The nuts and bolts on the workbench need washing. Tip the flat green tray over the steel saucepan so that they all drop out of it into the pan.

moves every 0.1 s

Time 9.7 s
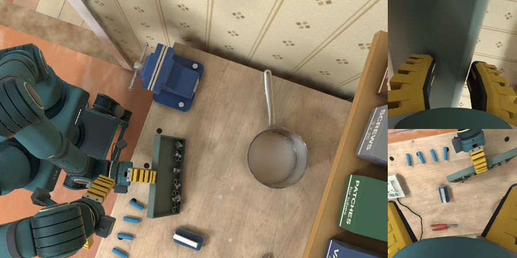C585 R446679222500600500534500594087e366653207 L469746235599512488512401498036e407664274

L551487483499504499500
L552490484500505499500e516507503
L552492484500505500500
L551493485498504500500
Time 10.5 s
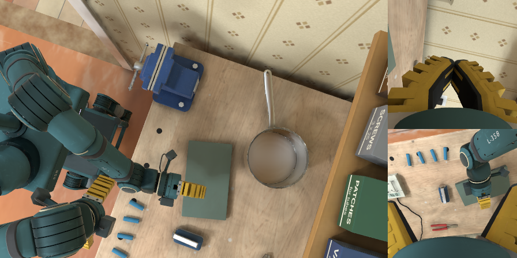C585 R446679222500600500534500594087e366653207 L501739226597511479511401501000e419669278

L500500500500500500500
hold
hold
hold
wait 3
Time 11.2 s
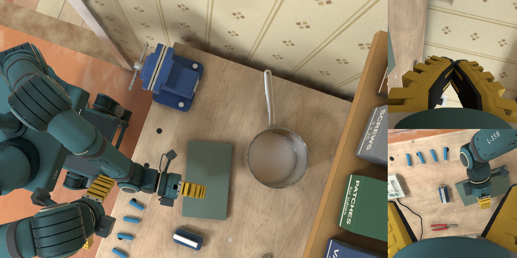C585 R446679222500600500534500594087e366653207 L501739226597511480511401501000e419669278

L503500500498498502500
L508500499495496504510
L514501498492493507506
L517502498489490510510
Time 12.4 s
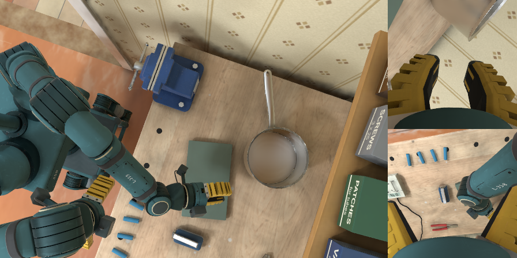C585 R446679222500600500534500594087e366653207 L517743224590543504536420547031e427676277

L512506499488489510500
L511507499488489510505
L510508500488489511500
L509508499488490511505
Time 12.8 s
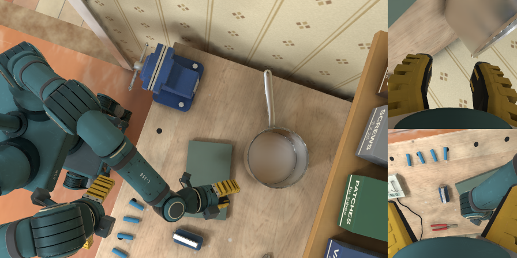C585 R446679222500600500534500594087e366653207 L522745224582557509538435566044e432680277

L509509499488490511500
L508509499488489511500
L507509499488489511500
L507510498488489511500
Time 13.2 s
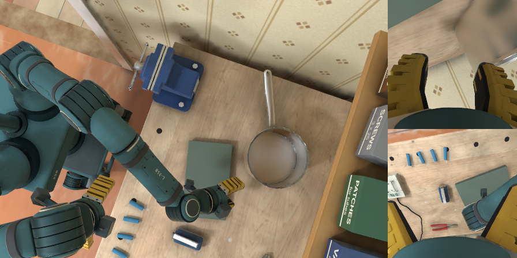C585 R446679222500600500534500594087e366653207 L525749223570570510535453581051e438686278

L507510499488489510500
L505511499488490510503
L505510499488490510500
L504511499488489511500
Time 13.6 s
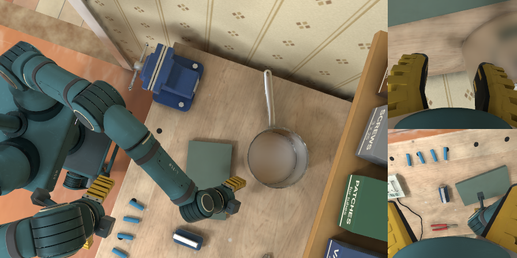C585 R446679222500600500534500594087e366653207 L527753223559580507529470591051e443692279

L504512499488489511500
L503513499488490511497
L503513500488490510500
L503515499489490509500
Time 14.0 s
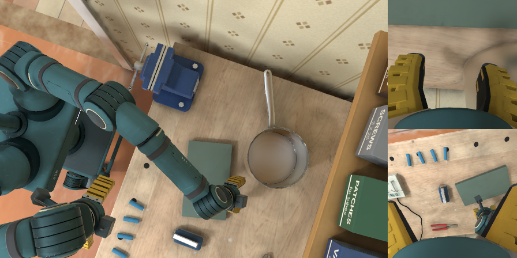C585 R446679222500600500534500594087e366653207 L528758222544590500515492599056e448699280

L503520499492493506500
L503524499
L502524500
L500520500
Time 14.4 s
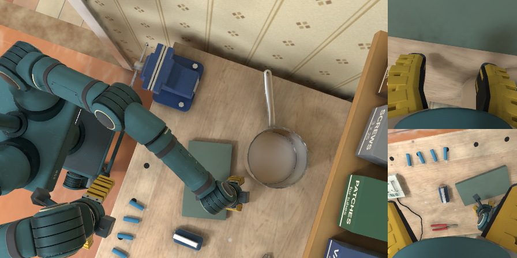C585 R446679222500600500534500594087e366653207 L530766222539592496509500600055e450704280

L495511501500501500500
L489504502
L481500504500503500500
L475499505500505500500
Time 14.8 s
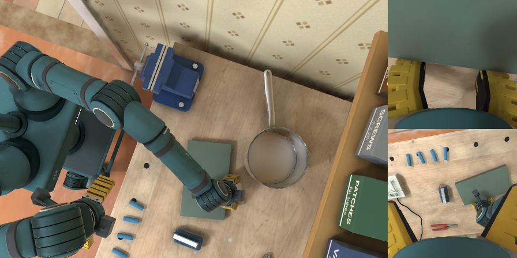C585 R446679222500600500533500594087e366653207 L525770223539592495511500599055e449700282

L472499506500506500500
L472500507500506500500
L471500507500506501500e492478516
L471500508500506501500
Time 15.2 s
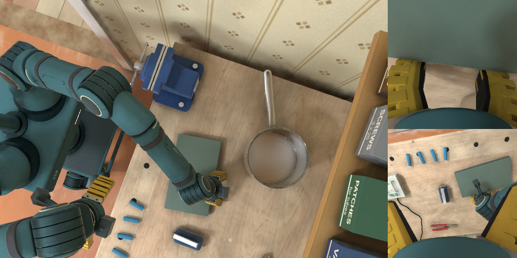C585 R446679222500600500534500594087e366653207 L516770225539592493519500598055e446690288

L472500508500506501500
L472500508501507500500
L472500507501507500500
L471500508500506500500
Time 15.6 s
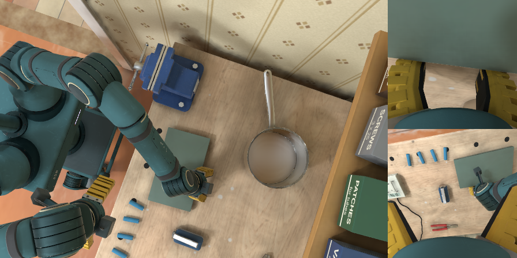C585 R446679222500600500534500594087e366653207 L502770229538592489529500596055e441682293

L473500509500504501500
L473500510500503501500
L473501511
L473501512
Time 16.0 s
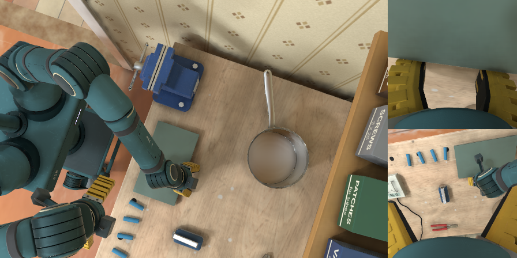C585 R446679222500600500534500594087e366653207 L491770233537592487533500594055e436675296

L473500512
L474500512
L477500510e489489506
L481501508e492492505
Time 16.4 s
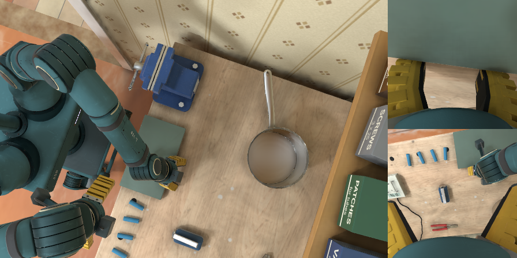C585 R446679222500600500534500594087e366653207 L481770237537592487533500594055e430669298

L486501505e494494504
L492499503
L501492501501500502500
L509482500501500503500
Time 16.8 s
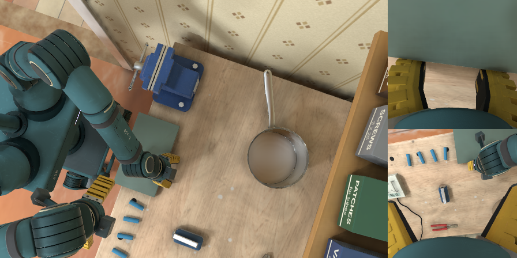C585 R446679222500600500534500594087e366653207 L477769239536592487533500594055e429668300

L515467503502500504500
L515456507502500505500
L514450513502500506500
L512451519501500505500
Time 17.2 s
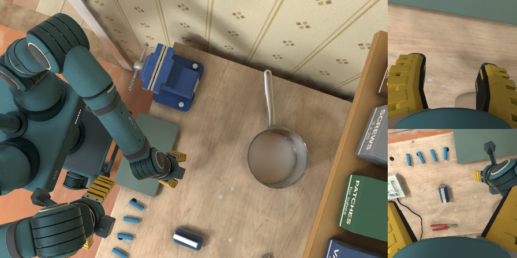C585 R446679222500600500534500594087e366653207 L482756241531595489533500594055e428666308

L512453525501500505500
L511456529502500504500
L512459534502500504500
L511465538502500504500
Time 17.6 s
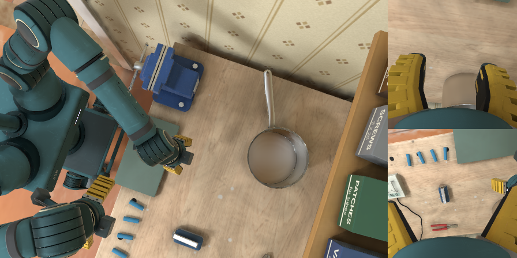C585 R446679222500600500533500594087e366653207 L487734253524597492533500594055e423662318

L512472544501500504500
L512478547501500504500
L512485550502500503500
L511491549502500503500
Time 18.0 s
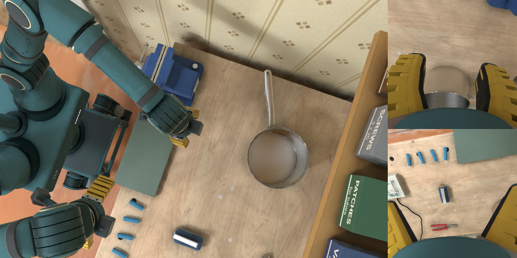C585 R446679222500600500533500594087e366653207 L492725272519598493534500594055e419660327

L509497541
L507500530501500502500
L504501516
hold
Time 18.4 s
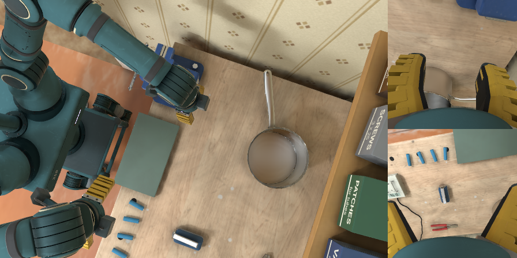C585 R446679222500600500534500594087e366653207 L495724285516599494534500594055e417660332

hold
hold
R500499500 L500499500
R500494500e500495500 L500495500e501495503
R500488500e500488500 L500488500e501489503
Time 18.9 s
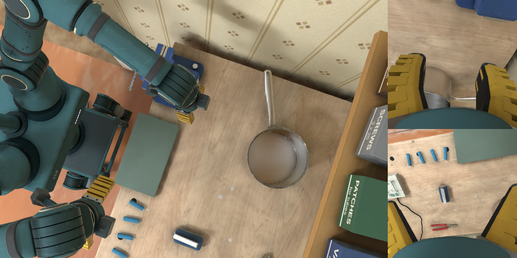C585 R446679222500600500534500594087e366653207 L495724285516599495534500594055e417659332

R500482500e500481500 L500481500e500481501
R500477500e500478500 L499477500e499478500
R500472500e501477501 L500472499e498476500
R500474500e501478501 L500475500e499477500
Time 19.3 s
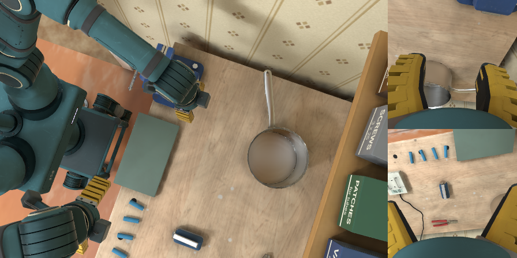C585 R446669222500600500534500594087e366644207 L495714285516598495534500594055e417651332

R500476500e500478500 L500475500e499478500
R500478500e500478500 L500478500e500478501
R500478500e500478500 L500478500e500478500
R500478500e500478500 L500478500e500478500
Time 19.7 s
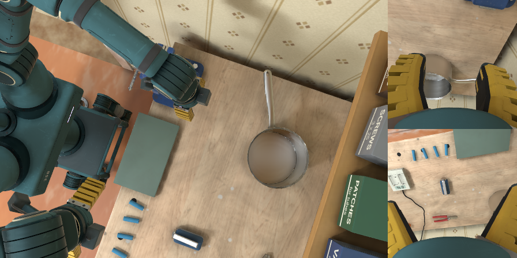C585 R446659222500600500534500594087e366635207 L495704285516599495534500594055e417642332

R500479500e499478500 L500479500e500478500
R500479500e499478500 L500480500e500478500
R500478500e500478500 L500478500e500478500
R500477500e500477500 L500477500e500477500
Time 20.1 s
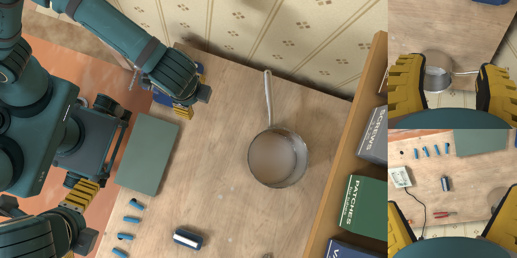C585 R446650222500600500533500594087e366626207 L495695285516599494534500594055e417633332

R500478500e500478500 L500478500e500478500
R500478500e500478500 L500478500e500478500
R500479500e500479500 L500479500e500479500
R500481500e499479499 L500480500e500479500
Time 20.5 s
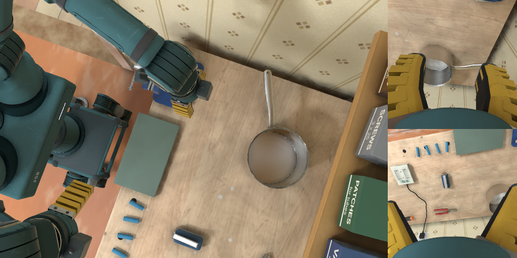C585 R446641222500600500533500594087e366617207 L495686285516599495534500594055e417624332

R500483500e498478499 L500484500e501479500
R500490500e498483499 L500490500e501484500
hold
R500500500
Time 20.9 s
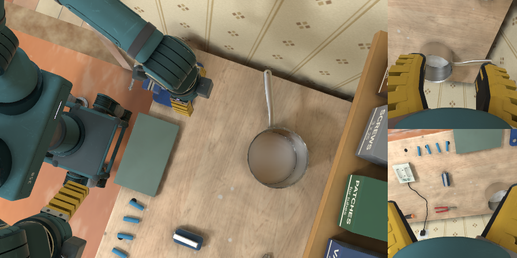C585 R446637222500600500533500594087e366610207 L495682285516598494534500594055e417617332

hold
hold
hold
R500506503499498500500
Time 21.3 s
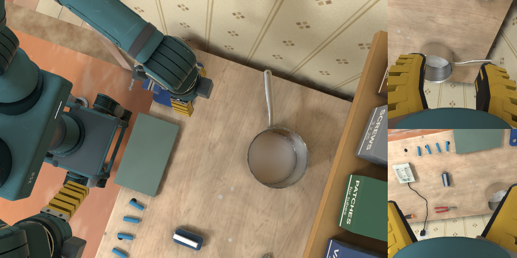C585 R446637222500600500534500594087e366611207 L495682285516599495534500594055e417618332

R499516506498496499500
R498530511496492498500
R496541514494489497500
R496549517493486497500
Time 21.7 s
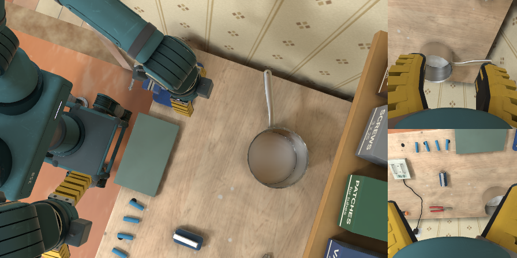C585 R445648226503600495524505597087e363610207 L495682285516599495534500594055e417618332

R496553519493485496492
R496555519493484496500
R496554518492484496486
R496553518492483496500
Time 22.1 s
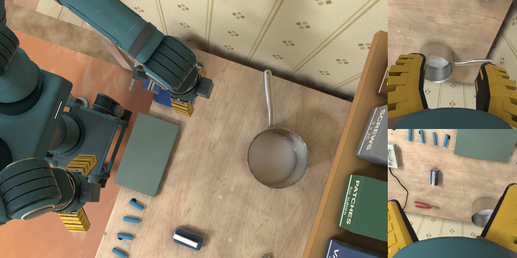C585 R443670233510598485503515599078e362610207 L495682285516599495534500594055e417618332

R497554518492483496489
R497554518492482496500
R498551517492483496492
R498549516492483496500
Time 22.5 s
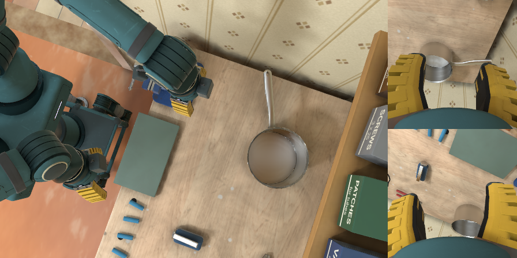C585 R442692241520595477480527594062e368610210 L495682285516599495534500594055e417618332

R498550516492483495492
R498547515492483495500
R498546514492482496491
R498544513492482496500
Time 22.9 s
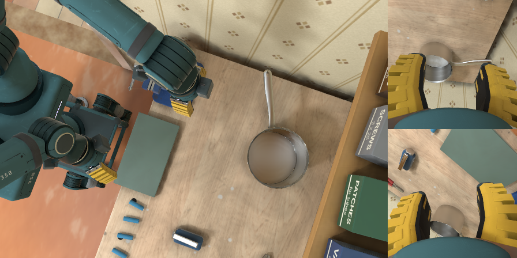C585 R442710246530591473462538584052e379613217 L495682285516599495534500594055e417618332

R499543513492483496491
R500540512492483496500
R500540512491482496495
R500538511491482495500
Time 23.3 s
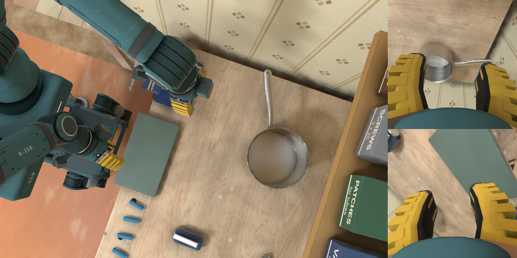C585 R441729252543586471443550565039e391618227 L495682285516599495534500594055e417618332

R500537510492483495500
R501535509492483496500
R501534508492483496500
R502531507492483495500
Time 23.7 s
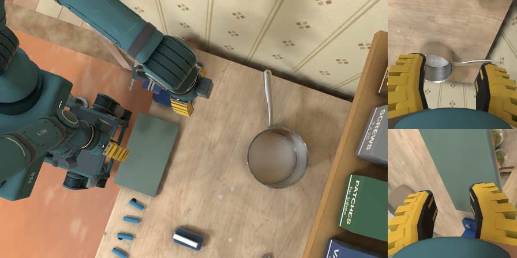C585 R442744256555579474433561543039e403628238 L495682285516599495534500594055e417618332

R502526506493484496500
R501520505494488497500
R500513503496492498500
hold
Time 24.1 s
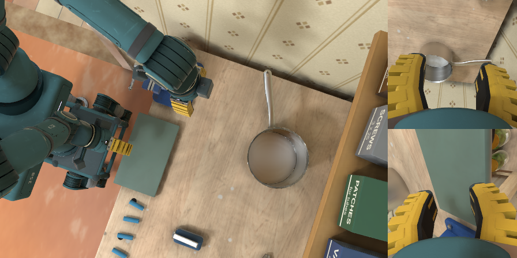C585 R442753258562575477430566527039e411636244 L495682285516599495534500594055e417618332

hold
hold
hold
R501505500499500498505
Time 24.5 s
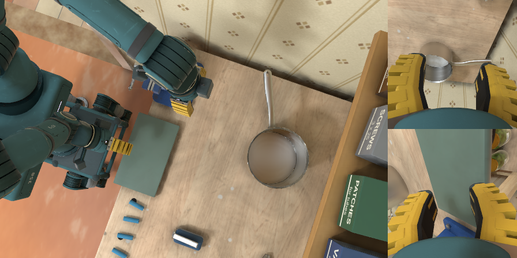C585 R442753258563574478430567525039e411636244 L495682285516599495534500594055e417618332

R501510500499500497500
R500517500498500494500
R499522500497500491500
R499526500496500489500
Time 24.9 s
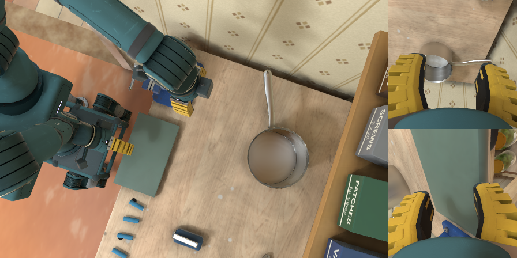C585 R442759258569569476435573523046e416645249 L495682285516599495534500594055e417618332

R500526500495500488500
R502523500495500486500
R503520499495500485500
R505515498495500485500
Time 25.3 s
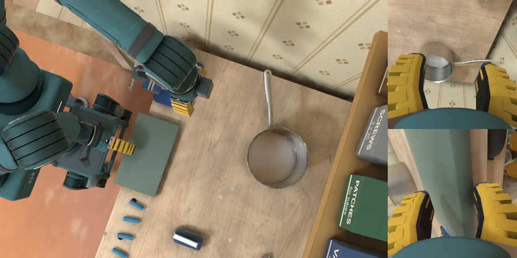C585 R443769258580553472450585518046e423662260 L495682285516599495534500594055e417618332

R507511498495499486500
R507506498496499488500
R506502498497500492493
R503496498
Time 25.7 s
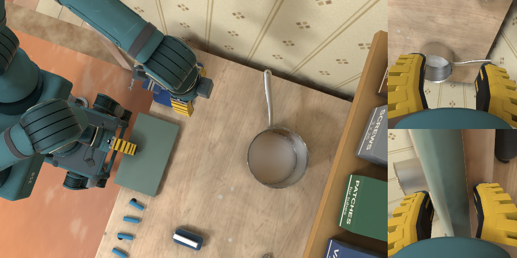C585 R445772257588537470465593512046e424672266 L495682285516599495534500594055e417618332

R502491499500500499488
R501484499501500502500
R503479499502500505495
R506476498503500508500
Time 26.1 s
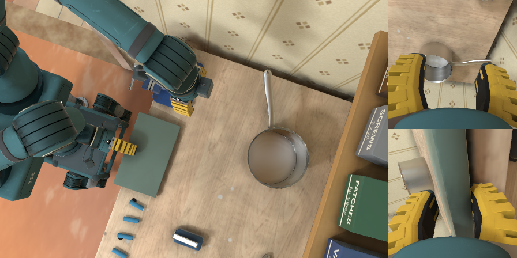C585 R446766256587540470463592513036e423665263 L495682285516599494534500594055e417618332

R508475497503500510500
R510474496504500512500
R512476496504500513500
R515478495505500514500
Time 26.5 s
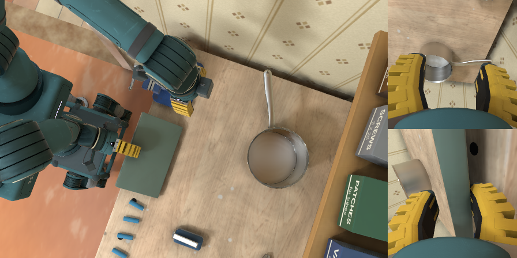C585 R449757255581552472451585517036e418647251 L495682285516599494534500594055e417618332

R517479494505500515500
R518480493506501516500e478466471
R518483493506500517500
R520485493506500518500
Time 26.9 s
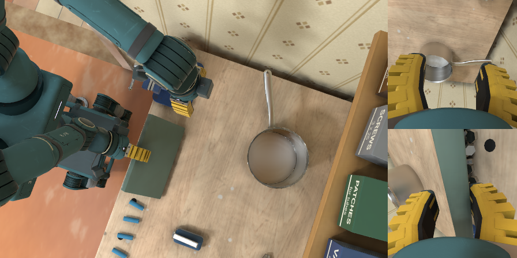C585 R456749253567570476434572523036e410634239 L495682285516599494534500594055e417618332

R520487492506500518500
R519490494506500517500
R518492495506500515500
R516493496505500513500
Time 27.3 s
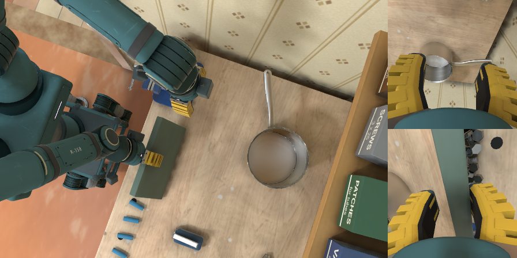C585 R465744250546587483418549529036e405629235 L495682285516599494534500594055e417618332

R513496496504500510500
R507498497503499507500
hold
R500500500
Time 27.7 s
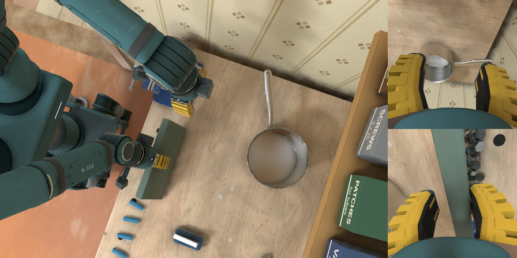C585 R469743249537592487413539530036e406630229 L495682285516599495534500594055e417618332

hold
hold
R500502499
R501504499
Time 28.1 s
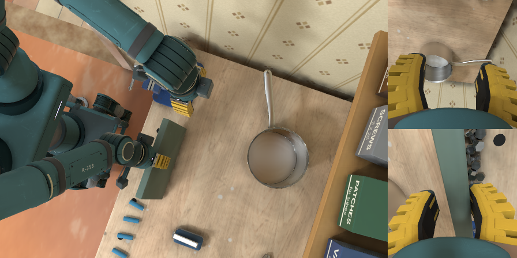C585 R469743249537592487413539530035e407630229 L495682285516599495534500594055e417618332

R502507499
R504511499
R504513499500500499500
R504513499
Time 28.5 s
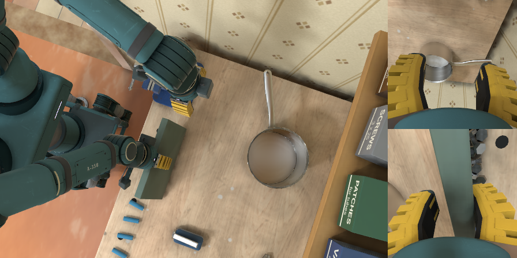C585 R470747248538592487413540530035e409633231 L495682285516599495534500594055e417618332

R504513499499500499500
R505513499
R504512499
R503508498500500499500
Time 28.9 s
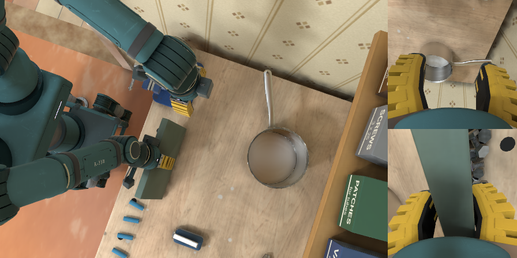C585 R472752248538591486414541530035e412636234 L495682285516599495534500594055e417618332

R501505499
hold
hold
R501500500500500500480
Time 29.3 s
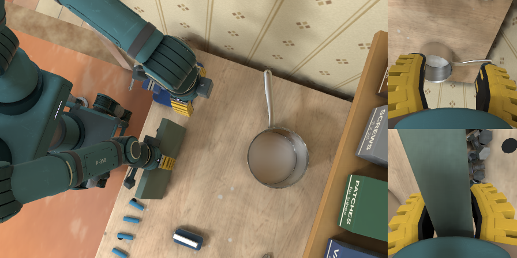C585 R472754247539591486414541530035e413637235 L495682285516599494534500594055e417618332

hold
hold
hold
R500500500500500500481
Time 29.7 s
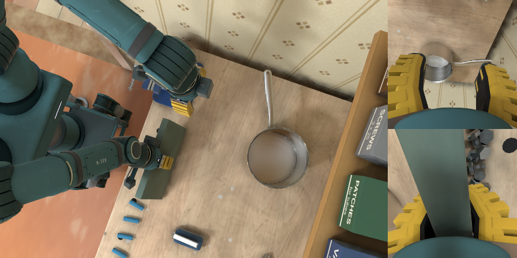C585 R472754248539591486414541530018e413637235 L495682285516599495534500594055e417618332

hold
hold
hold
hold
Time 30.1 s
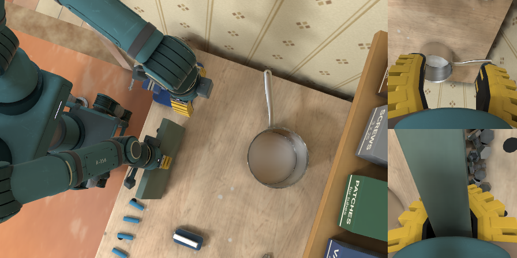C585 R472753247539591486414542530004e413637235 L495682285516599495534500594055e417618332

R501500499500500502500
R504499498501500505500
R508496497503500509500
R511492496505500512500
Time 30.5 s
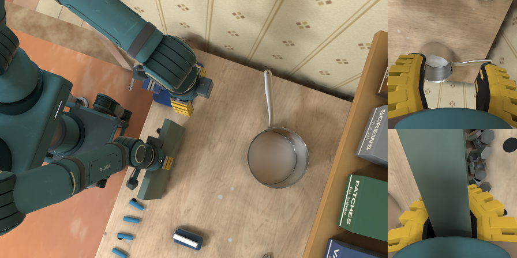C585 R473753247535593487412537530004e414639229 L495682285516598494534500594055e417618332

R511488496506500515500
R510486496506500516500
R509485497506500515500
R509484497505500515500
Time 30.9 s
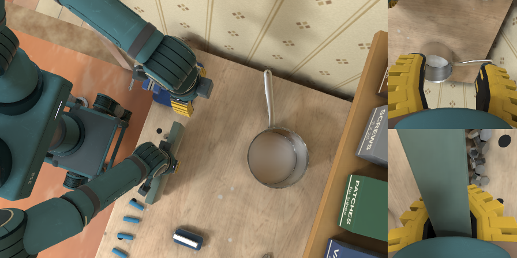C585 R478747245513599495407513533003e417645213 L495682285516599494534500594055e417618332

R507485498505500514500
R505487499504500511500
R502492499502500506500
hold
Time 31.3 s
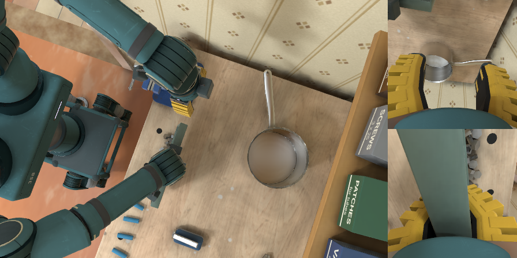C585 R480742245497600501406497533003e418649209 L495682285516599495534500594055e417618332

hold
hold
R498497501503501501500
R495494502505504502500
